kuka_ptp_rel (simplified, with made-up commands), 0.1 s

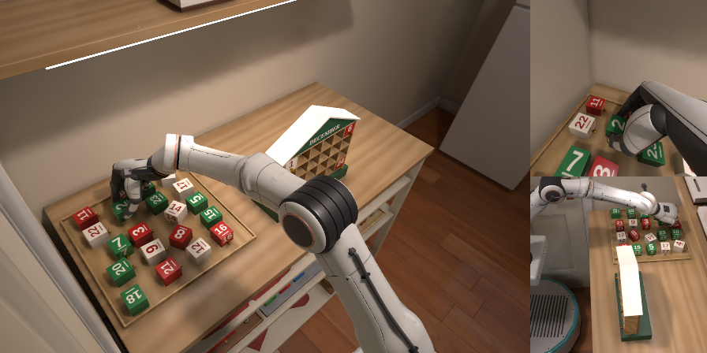R joints -10 41 72 27 36 -23, 824 263 64, -5 43 -90, 99 12 0, 21, tips 21 36 176, 21 95 178, 9 62 95, -14 58 85, -30 57 77. Torso joints 448. Base. Camera 89 345 852, 55 -44 -71, -58 -81 6

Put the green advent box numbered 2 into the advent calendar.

PTP_REL {A1 0.43, A2 1.83, A3 -3.64, A4 -0.18, A5 5.32, A6 -5.11}
GRIP(6.0)
SET_middle({middle_x 0.0, middle_y 0.0, middle_z -1.2})
SET_ring({ring_x 0.1, ring_y 0.4, ring_z -1.1})
SET_little({little_x -0.1, little_y 0.4, little_z -0.9})
